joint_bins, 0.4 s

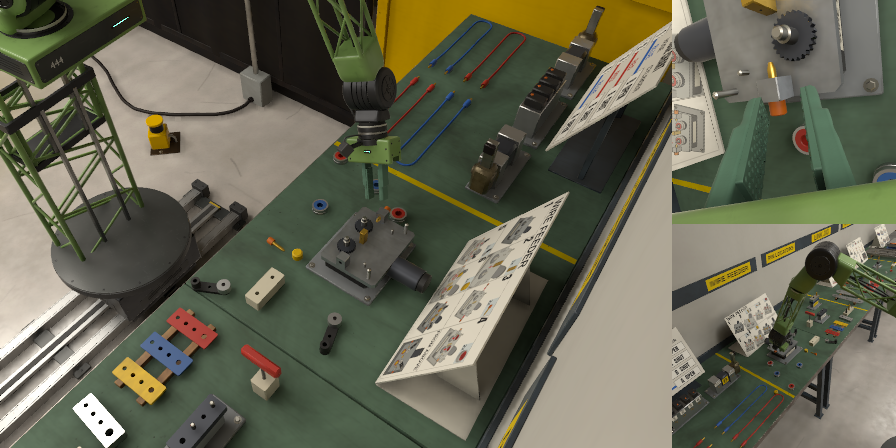R joints -12 59 98 99 -30 3, 966 73 103, 36 -42 -83, -92 0 -40, 26. Torso joints 870. Base. Camera 1310 -700 1040, -32 55 -77, 86 51 1

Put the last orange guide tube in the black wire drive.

139 118 161 49 151 145 65 128 128 128 128
